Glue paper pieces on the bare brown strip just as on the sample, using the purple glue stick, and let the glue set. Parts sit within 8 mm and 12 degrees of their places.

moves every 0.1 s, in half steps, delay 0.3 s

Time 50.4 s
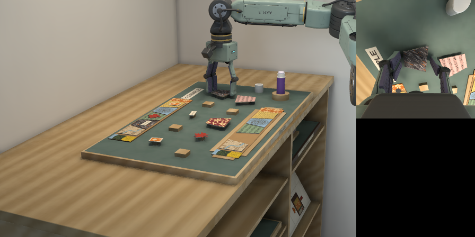C520 R531619666500600500575500434069e618565640

hold
hold
hold
R500496500
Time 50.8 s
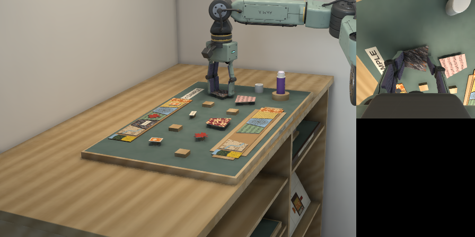C520 R531619666500600500575500434055e618565640

R500474500
R507450498
R531436492500492500500
R556430488500484500500
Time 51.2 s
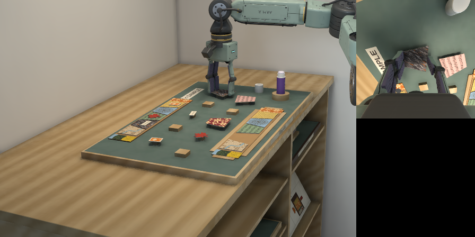C520 R531618666500600500575500434055e618565640

R576434484499478501500
R587446480497476500500
R594456479499476499500
R595464477499478499500
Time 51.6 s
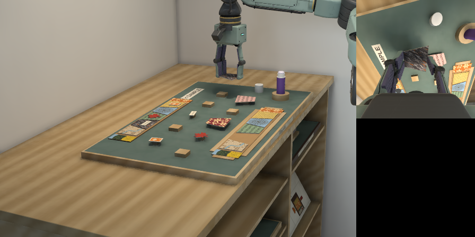C520 R542603663499600501582501442055e628558637

R601476477499486499500
R599492478
R580512482e567508466
R552528487
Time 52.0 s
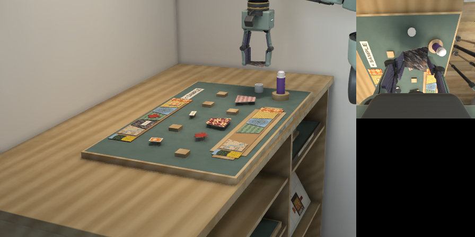C520 R560595659499600501589501455055e641556632

R527532494
R508526499
R500516500
hold
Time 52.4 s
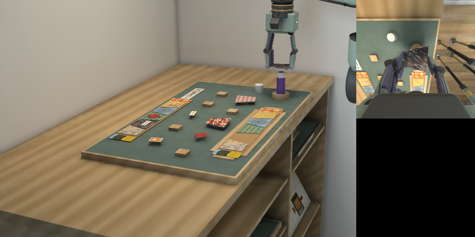C520 R575598656499600501589501455055e657558625

R500504500
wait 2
R500496500
R499490499
R490492484
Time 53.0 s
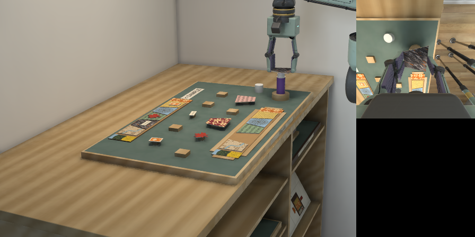C520 R576600656500600500590500455055e658560625

R485498471
R489506477
R495512490
R500510500
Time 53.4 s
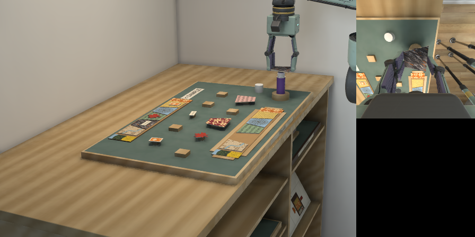C520 R575599654500600500590500455055e658559625

R500500500
R498482496
R495464488
R482468460
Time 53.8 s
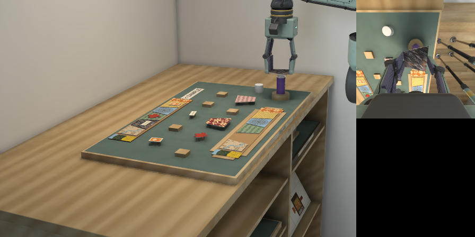C520 R573600651500600500589501455055e658559625

R466484430
R461500415
R459510410e478478504
R459516410
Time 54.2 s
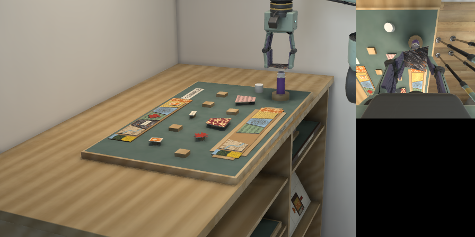C520 R571595647499600500589501455055e656556625

R459520413
R461522415
R459524413e448510529
R458524412e440512532
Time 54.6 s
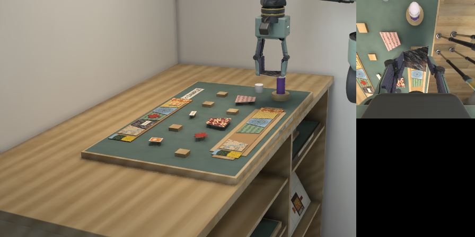C520 R563596628500600501590500456055e651551626

R458524412e431500524
R461522415e422510527
R461522412e417508525
R459524413e406510521
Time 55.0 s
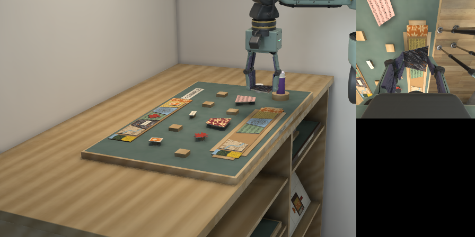C520 R553602609500600501590501455055e641551631

R461524415e400512516
R462530419e403510510
R467536431e404528509
R476540449e428532509
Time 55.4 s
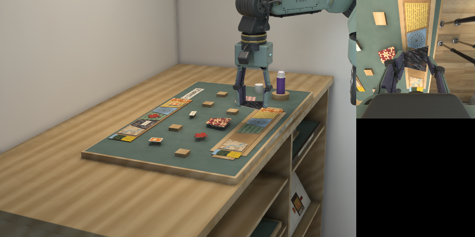C520 R545607590500600501589500455055e622552636

R485538471e458522503
R496520489500500500500
hold
R500500500
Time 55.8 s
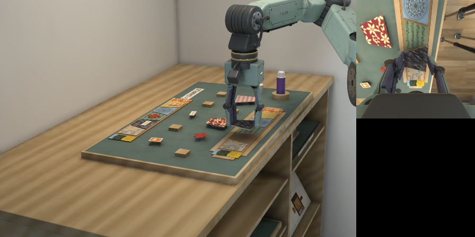C520 R538614574500600500590500455055e602556638

hold
hold
R500508500
R500516500
R500516500
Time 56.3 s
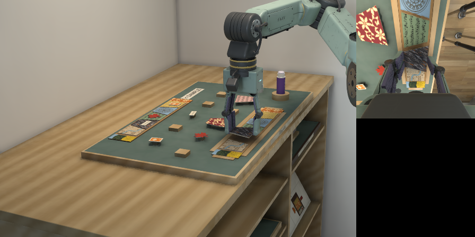C520 R537617573500600500590500455055e600557638

R499512501500500500510
hold
hold
hold
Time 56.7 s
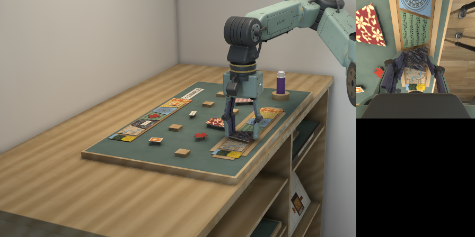C520 R537620573500600500590500455055e599558638

R500498500
R500492500
R500486500
R500490500
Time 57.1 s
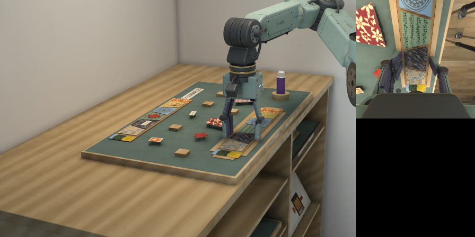C520 R537620573500600500590500455065e599559638

hold
hold
R500500500500500500469
hold
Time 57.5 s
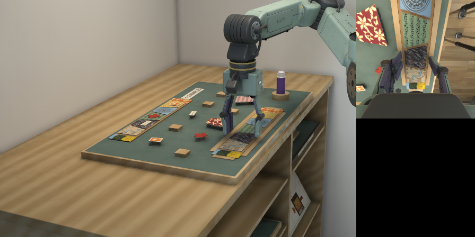C520 R537618573500600500590500455065e600558638

hold
hold
hold
hold
hold
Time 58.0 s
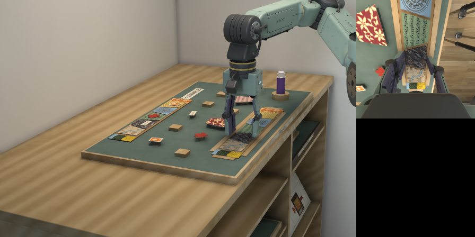C520 R537618573500600500590500455044e600558638

hold
R500502500
R500508500
R500510500
R500508500
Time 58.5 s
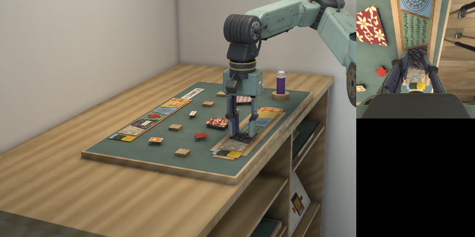C520 R537618573500600500590500455034e600558638

hold
R500504500
hold
hold
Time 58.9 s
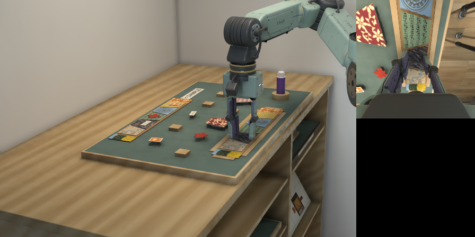C520 R537620573500600500590500455034e599558638

R497480500500500500517
R489456501
R459450501500510500500
R429458502500522500500
R412476503500528500500e431494484
R408492504500528500500e423518488
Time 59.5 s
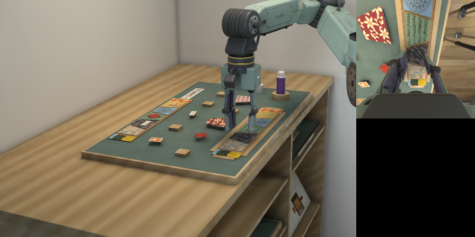C520 R535614573500600500589501455046e599557637

R429510504500516500500e441522491
R451518502
R476512500500502503500
hold
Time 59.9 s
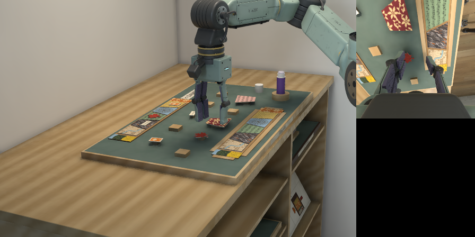C520 R516609574501600500579499438051e585555634

hold
hold
R500520500500498500500
R500538500
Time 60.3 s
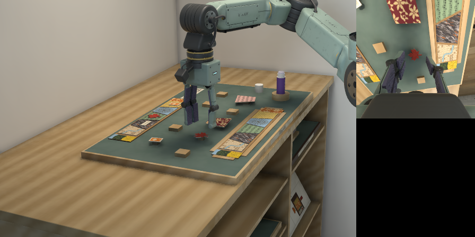C520 R512611574500600500578500437051e580557633

R500538500
R500526500
R500514500
R500506500
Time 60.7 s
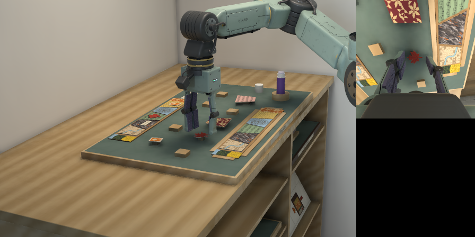C520 R512617574500600500578500438051e580559633

hold
R501500501500500500475
hold
hold
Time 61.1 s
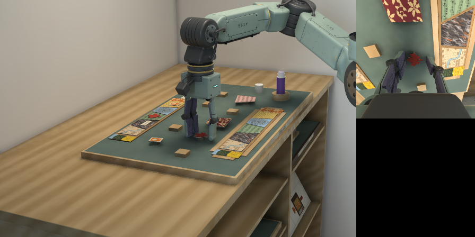C520 R512619574500600500578500438051e580560634

hold
hold
hold
hold
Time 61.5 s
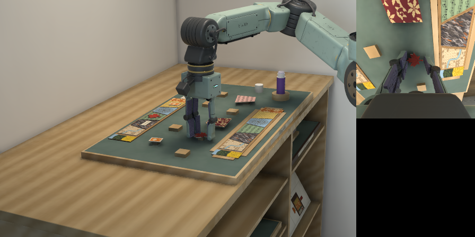C520 R512619574500600500578500438037e580560634

hold
R500486500
R501464501
R514450518500498500500
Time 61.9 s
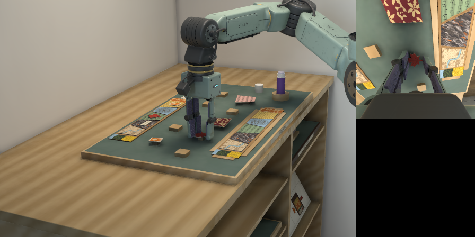C520 R512619574500600500578500438034e580560634

R532450542500496500500
R548456561500494500500
R557470572500492497500
R562480578500492497500
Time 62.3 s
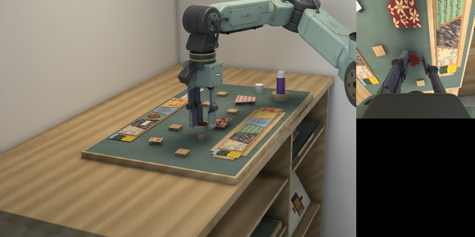C520 R514611577499600500579501439034e582558634

R561484576501494499500
R563482577501494499500
R562482578501492499500e596488494
R562482581501492499500e598486488
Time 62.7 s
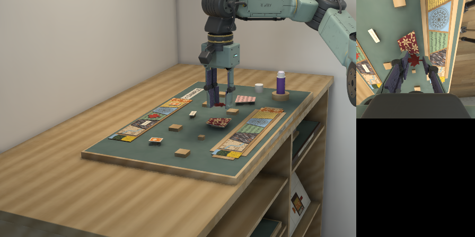C520 R527605593499600500582500443034e601559638

R561482576500494500500e586500488
R562482578499492499500e586486478
R562482578500492497500e578486475
R561480576501494499500e567502479
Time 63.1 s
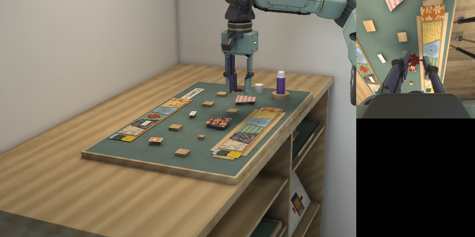C520 R540601610499600500585501448034e622559638

R562482578501494499500e568490472
R563484580501494499500e561488471
R562486578501494499500e554498475
R563492580e552488468
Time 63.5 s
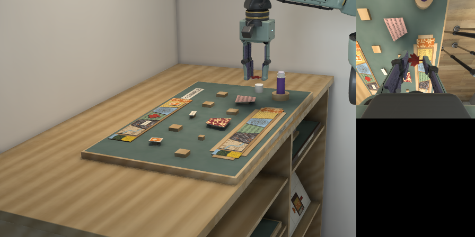C520 R554597627500600499588500452034e640559634

R562498578500498500500e545488470
R555508567
R538524547
R520534529
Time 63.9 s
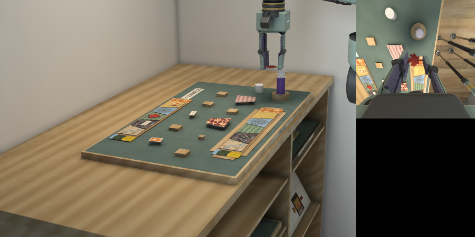C520 R568594644500600499590500455034e652556627

R505528510
R501518501
R499508499
hold
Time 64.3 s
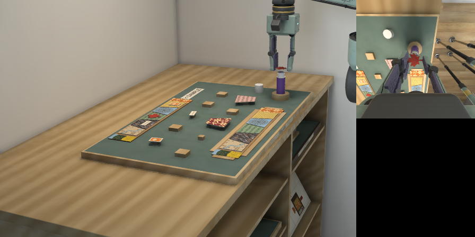C520 R575599654500600499590500456034e658560625

hold
hold
R497480492
R492460479
R477468448
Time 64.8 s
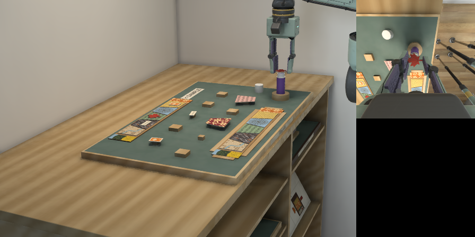C520 R575600653500600500590500456034e658560625

R462490419
R455508406
R454516401e478480504
R456524402
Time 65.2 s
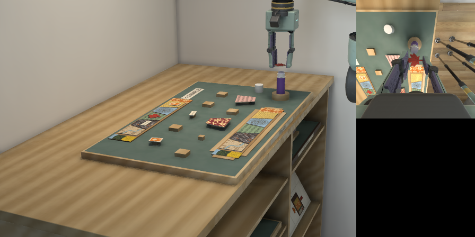C520 R572595645500600500590500456034e656556625

R456528402
R456530402499500501500
R456530405e445498526
R457530403e430512534
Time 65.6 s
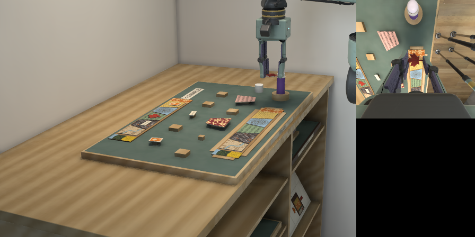C520 R563598627500600501590500456034e652553626

R456532405e423508530
R459536408e410520533
R462540419e414518528
R472544441
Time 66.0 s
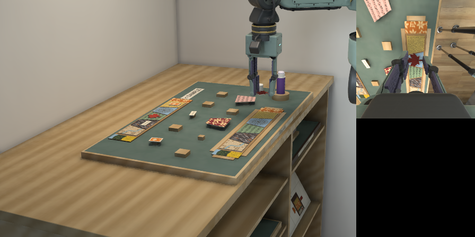C520 R553604606500600501590500456034e640552631

R484540464
R493524483
R498508496
hold
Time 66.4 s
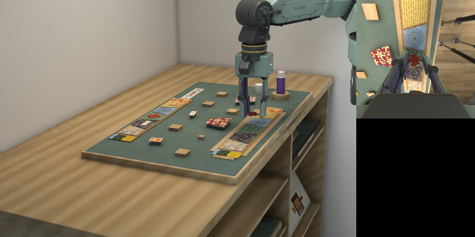C520 R546613589500600500590500456034e622554636

hold
R499508501
R497516500501502499500
R499516499501504499500
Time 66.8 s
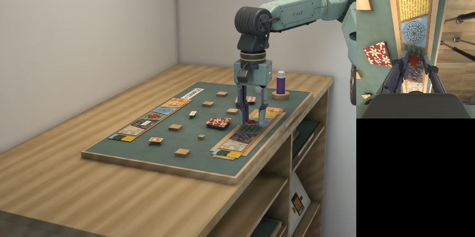C520 R545616586500600500590500456034e620554637

R500512500500502500510
hold
hold
hold
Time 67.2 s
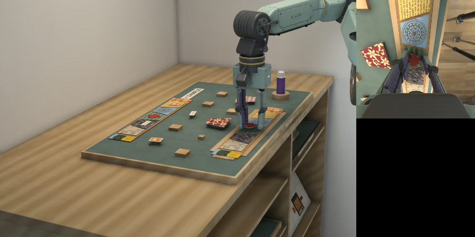C520 R544619586500600500589500455034e619555637

hold
R500492500
R500486500500500500470
R500490500
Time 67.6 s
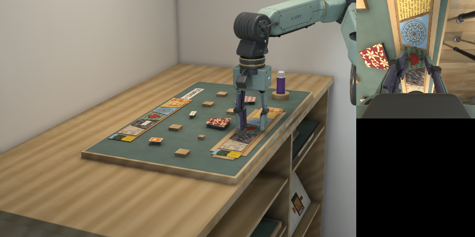C520 R545620587500600500589500455044e619555637

hold
hold
hold
hold
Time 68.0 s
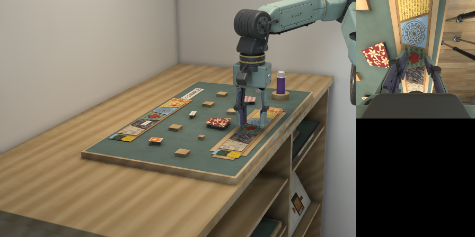C520 R545618587500600500589500455041e619554637

hold
hold
hold
R500506500
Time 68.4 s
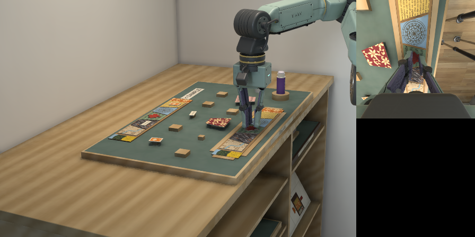C520 R545618586500600500589500455014e619554637

R500512500
R500512500
R500508500
hold
hold
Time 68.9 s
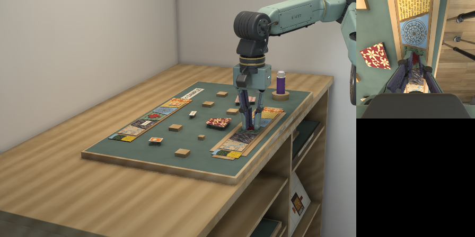C520 R545619586500600500589500455014e619555637

R496478499500500500531
R487454497
R455454487500496500500e439508505
R421468478500492500500e398514506
R402484472500490500500
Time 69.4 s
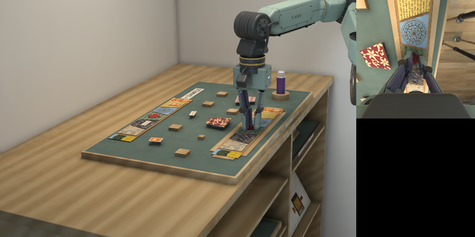C520 R544618586500600500589500455016e619554637

R396490470500490500500
R396494470500490500500
R395496471500490500500
R395498471500490503500
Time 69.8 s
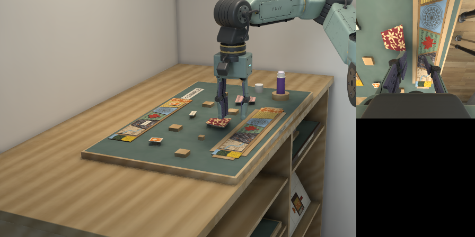C520 R529610582500600500591500459045e601554637

R393496470500490503500
R398498471500490503500
R405504472500490503500
R424514478
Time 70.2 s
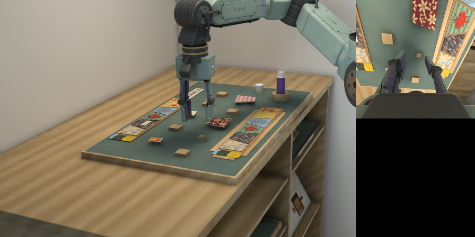C520 R507609576501600500594499466045e578553630

R451520486
R474514493
hold
hold
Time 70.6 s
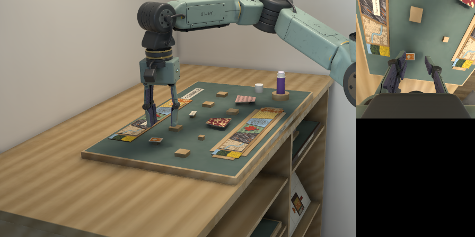C520 R487610570501600500596499472045e560555621

hold
R499518501
R499536501
R499538501
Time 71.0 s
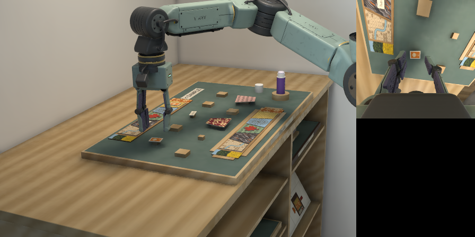C520 R483612569500600500596500472045e558556620

R500528500
R500514500
R501504501
hold
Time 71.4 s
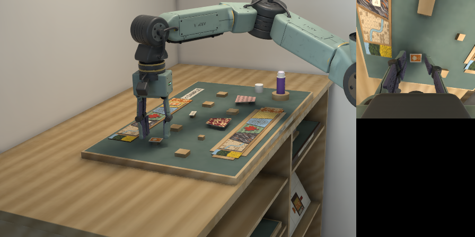C520 R483617569500600500596500472045e557559621

R500500500500500500475
hold
hold
hold
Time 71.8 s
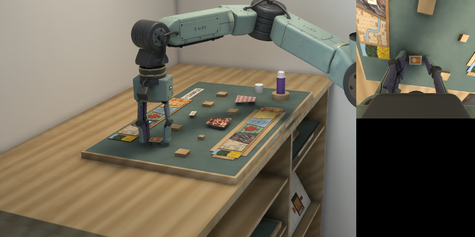C520 R483619569500600500596500472045e557560621

hold
hold
hold
hold
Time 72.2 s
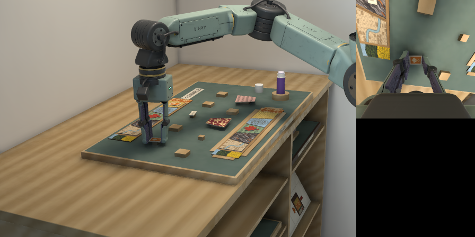C520 R483619569500600500596500472029e557560621

R500496500
R501476501
R507456507
R528448525
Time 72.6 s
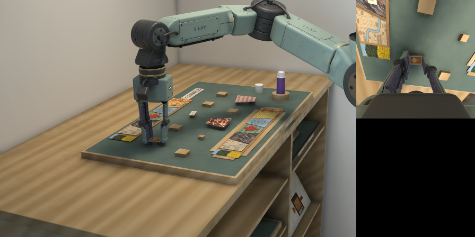C520 R483619569500600500596500472029e557560621

R550452547500502500500
R563466561500504500500
R571480565500506497500
R572486566500506497500
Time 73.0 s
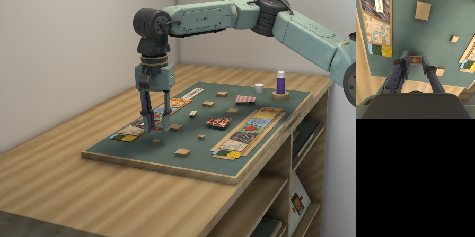C520 R486611572500600500596500472029e561556622

R575486569
R575486569501504499500
R574486568500506497500
R574486568499506499500
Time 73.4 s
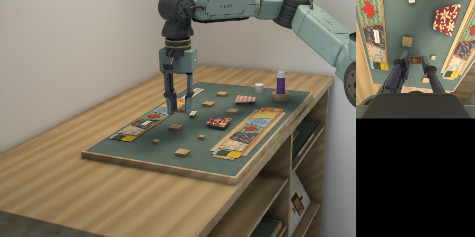C520 R501606585499600500595501468029e579554631

R572488569
R574486571501504499500
R574486568500506497500
R574486568500506497500
